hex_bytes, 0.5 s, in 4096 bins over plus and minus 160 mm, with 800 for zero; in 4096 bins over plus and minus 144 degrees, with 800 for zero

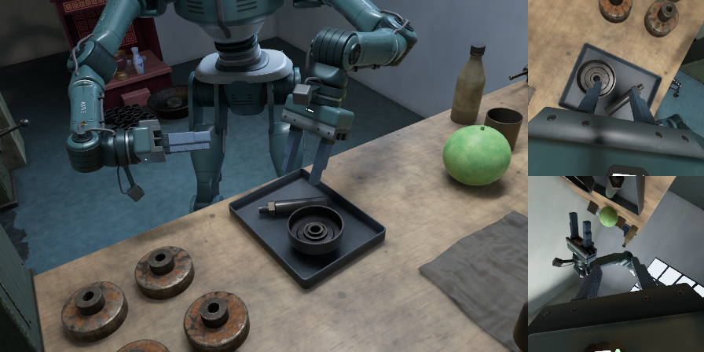R -151 444 711, 97 11 20, -22 68 70, 53. L 25 466 624, -32 88 -34, -71 1 70, 50. Camera 1445, -5 60 80, 100 8 0

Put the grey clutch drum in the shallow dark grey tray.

80080080080080080085882E7F85EA8008008008BD
